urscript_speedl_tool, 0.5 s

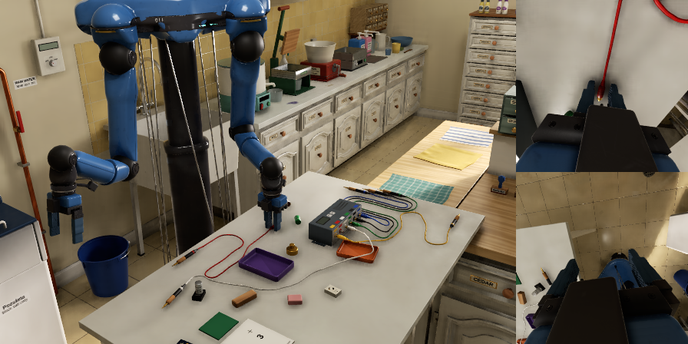R -578 736 1249, -7 98 -21, -84 6 55, 94. L 22 905 1559, 0 100 0, -80 0 60, 28. Base. Camera 918, -1 41 91, 100 3 0

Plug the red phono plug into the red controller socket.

speedl(in_tool([0.000, 0.000, 0.000, 0.00, 0.00, 0.00]), a=5) # right
rq_move(0) # right
speedl(in_tool([0.000, 0.000, 0.001, 0.00, 0.00, 0.00]), a=5) # left
rq_move(255) # left
set_base([0.000, 0.000, 0.000])
